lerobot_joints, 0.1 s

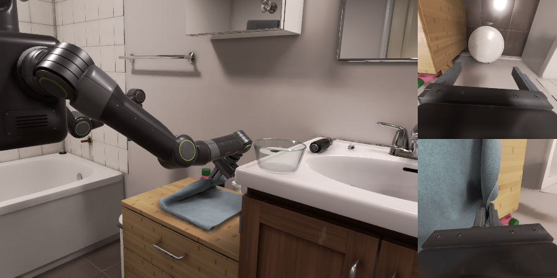R joints 46 19 45 53 -93 -2, 650 -218 73, 0 58 -82, 0 82 58, 7. L joints 49 11 68 14 -115 8, 641 234 156, 0 0 -100, 0 100 0, 110. Torso joints 568. Camera -243 -932 479, 75 62 -21, 64 -77 3
{"right_j1.pos": 45.6, "right_j2.pos": 18.9, "right_j3.pos": 45.2, "right_j4.pos": 52.8, "right_j5.pos": -92.6, "right_j6.pos": -1.7, "right_grip.pos": 7, "left_j1.pos": 48.6, "left_j2.pos": 11.3, "left_j3.pos": 68.3, "left_j4.pos": 13.6, "left_j5.pos": -115.5, "left_j6.pos": 8.3, "left_grip.pos": 100, "t1.pos": 567.8}

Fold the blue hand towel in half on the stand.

{"right_j1.pos": 45.9, "right_j2.pos": 19.4, "right_j3.pos": 46.6, "right_j4.pos": 45.7, "right_j5.pos": -94.1, "right_j6.pos": -1.0, "right_grip.pos": 7, "left_j1.pos": 48.6, "left_j2.pos": 11.3, "left_j3.pos": 68.2, "left_j4.pos": 13.6, "left_j5.pos": -115.4, "left_j6.pos": 8.3, "left_grip.pos": 100, "t1.pos": 567.7}
